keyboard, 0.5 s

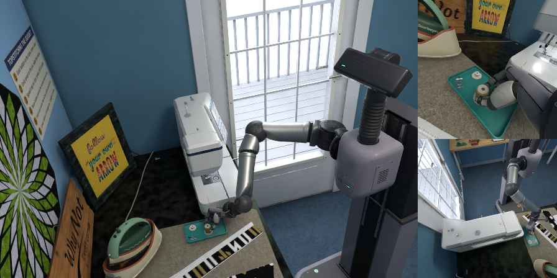R -115 1082 946, -49 81 -32, -55 0 84, 11, tips 13 22 104, 13 54 105, 5 37 57, -8 34 51. Base. Camera 1127, -6 57 82, 99 10 0

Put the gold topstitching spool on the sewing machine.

> d11 r62 w9 x11 middle 0 1 -2 ring 0 1 -3
